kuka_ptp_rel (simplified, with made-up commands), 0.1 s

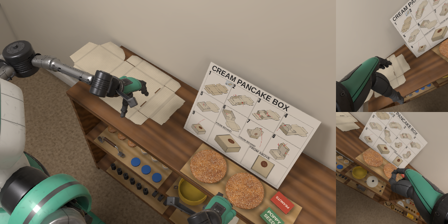R joints 25 137 -54 126 -32 10 147, 356 -478 919, 0 0 -100, 100 0 0, 0, tips 33 81 95, 29 110 121, 5 40 65, -10 37 60, -22 37 56. L joints 93 17 -78 104 50 -96 80, 497 -56 982, 0 0 -100, -100 0 0, 96, tips 15 12 123, 21 -106 124, 4 -106 125, -13 -107 122, -28 -104 102. Torso joints 222. Base. Camera 13 -578 1948, 45 35 -82, 61 -79 0

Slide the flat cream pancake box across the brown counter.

R: PTP_REL {A1 0.08, A2 -0.03, A3 -0.07, A4 -0.02, A5 -0.01, A6 0.03, A7 -0.04}
R: SET_ring({ring_x 0.0, ring_y 1.5, ring_z -1.1})
L: PTP_REL {A1 -1.00, A2 1.76, A3 -0.28, A4 -1.14, A5 -0.80, A6 2.38, A7 -1.97}
